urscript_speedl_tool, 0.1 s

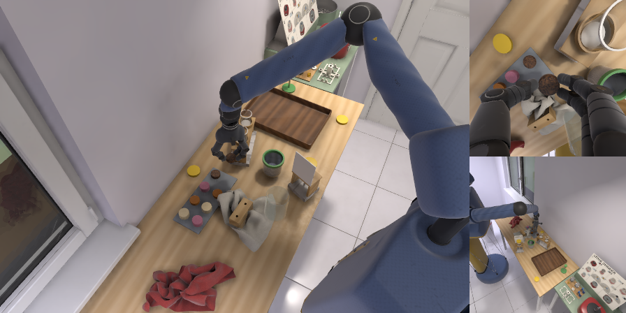R -23 1143 891, -1 100 0, 96 1 27, 34, tips 0 -29 176, 15 27 177, -15 29 178. Base. Camera 1294, 0 79 61, 100 0 0

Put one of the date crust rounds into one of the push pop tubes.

speedl(in_tool([0.091, 0.106, -0.174, -0.05, -0.01, 0.30]), a=5)
rq_move(223)
set_thumb([0.000, 0.000, 0.000])
set_index([0.000, 0.000, 0.000])
set_middle([0.000, 0.000, 0.000])
set_base([0.000, 0.000, 0.00])
